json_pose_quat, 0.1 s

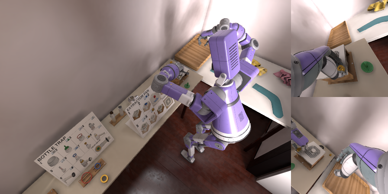R 445 -300 1184, 0 0 -100, 96 30 0, 27, tips 15 26 124, 24 68 125, 6 67 125, -10 40 66. L 448 -63 972, 1 0 -100, -44 90 -1, 17, tips 15 -30 125, 24 -62 125, 6 -62 125, -10 -43 55. Base. Camera -111 815 2097, 43 -37 -82, -67 -74 -2
{"right": {"position": [0.445, -0.300, 1.184], "rotation": [0.001, -0.593, -0.805, 0.000], "gripper": 0.027, "thumb": [0.015, 0.026, 0.124], "index": [0.024, 0.068, 0.125], "middle": [0.006, 0.067, 0.125], "ring": [-0.010, 0.040, 0.066]}, "left": {"position": [0.448, -0.063, 0.972], "rotation": [0.003, -0.225, 0.974, -0.003], "gripper": 0.017, "thumb": [0.015, -0.030, 0.125], "index": [0.024, -0.062, 0.125], "middle": [0.006, -0.062, 0.125], "ring": [-0.010, -0.043, 0.055]}, "base": [0.000, 0.000, 0.000]}

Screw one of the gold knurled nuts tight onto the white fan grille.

{"right": {"position": [0.444, -0.300, 1.184], "thumb": [0.015, 0.025, 0.124]}, "left": {"position": [0.447, -0.064, 0.971], "rotation": [-0.002, -0.237, 0.971, -0.002], "gripper": 0.003, "thumb": [0.015, -0.031, 0.125], "index": [0.024, -0.063, 0.125], "middle": [0.006, -0.061, 0.125], "ring": [-0.010, -0.042, 0.055]}}
